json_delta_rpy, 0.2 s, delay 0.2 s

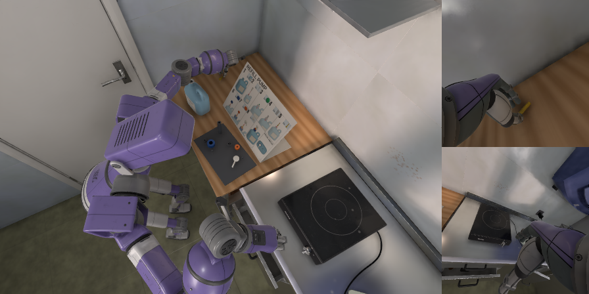R 490 -248 1157, 0 0 -100, 100 0 0, 96, tips 15 -12 123, 21 106 124, 4 106 125, -13 107 122. L 378 730 837, -3 -2 -100, 54 -84 0, 20, tips 15 -29 125, 24 -64 126, 7 -64 125, -10 -40 66. Base. Camera 412 -323 1870, -4 46 -88, 100 0 -5

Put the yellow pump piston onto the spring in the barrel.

{"left": {"position": {"x": 0.0, "y": 1.4, "z": -7.6}, "rotation": {"roll": 0.2, "pitch": 0.0, "yaw": 0.6}}}
